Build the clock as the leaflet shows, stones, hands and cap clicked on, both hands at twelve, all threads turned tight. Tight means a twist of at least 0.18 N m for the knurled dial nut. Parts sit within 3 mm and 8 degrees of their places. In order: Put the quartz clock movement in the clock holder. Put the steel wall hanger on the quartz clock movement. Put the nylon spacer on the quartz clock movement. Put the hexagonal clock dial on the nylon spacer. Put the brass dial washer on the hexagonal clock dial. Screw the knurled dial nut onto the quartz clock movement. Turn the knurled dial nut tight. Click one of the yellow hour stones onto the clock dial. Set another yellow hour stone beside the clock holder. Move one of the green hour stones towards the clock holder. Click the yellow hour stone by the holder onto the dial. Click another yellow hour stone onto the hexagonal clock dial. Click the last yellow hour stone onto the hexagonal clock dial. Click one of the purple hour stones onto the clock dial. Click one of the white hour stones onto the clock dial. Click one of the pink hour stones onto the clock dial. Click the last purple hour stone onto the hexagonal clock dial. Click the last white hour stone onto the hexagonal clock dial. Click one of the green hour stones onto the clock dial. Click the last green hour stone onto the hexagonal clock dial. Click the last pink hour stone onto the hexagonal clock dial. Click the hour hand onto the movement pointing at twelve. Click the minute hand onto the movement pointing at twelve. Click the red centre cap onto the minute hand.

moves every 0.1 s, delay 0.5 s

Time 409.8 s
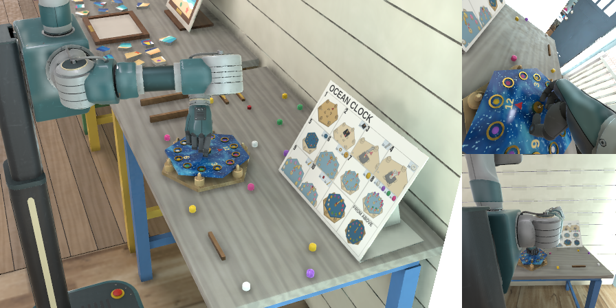C533 R478751636500600500503500400017t517525607i517570608m506543574r490540566l479539560e491667593

Rt500497500i501495500
R498500500500503500500t500500499i500497499
R498501501500522500500t501505497i501495497m500500497r500500497l500500497
R499501503500543500500t501509496i501493496l501500497e501511488
R500501503500556500500t501508497m500500497r500500497
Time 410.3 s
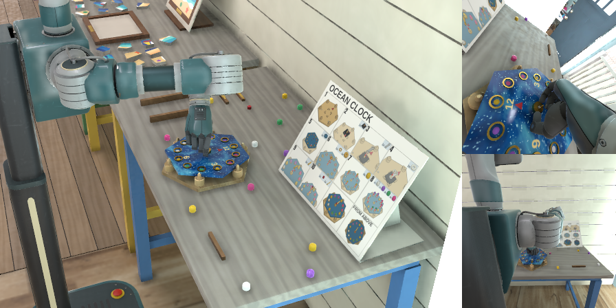C533 R478751636500600500502500400010t517529607i518565608m506543574r490540566l479539560e491667593

R500501502500559500500t501509497i501490496m500500497r500500497l501501497e500511473
R500501501501560500500m500500497
R500501501501560500500m500500497r500500497l500500498e497507461
R500502500500560500500m500500497r500500497l500500498
R501502500500559500500e492504454
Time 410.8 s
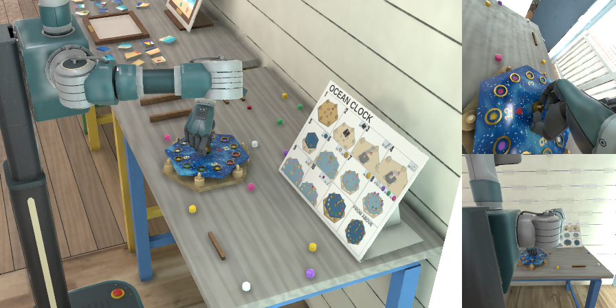C533 R477751637500600500456500410010t517529606i518564607m506543571r490540563l479539557e491671589

R501502500500559500500m500500497r500501498l500501498e489502451
R501502499501559499500
R501502499501559499500e483497451
R501502499501559500500m500501498r499501499l500501499
R501502499501554500500e482491461
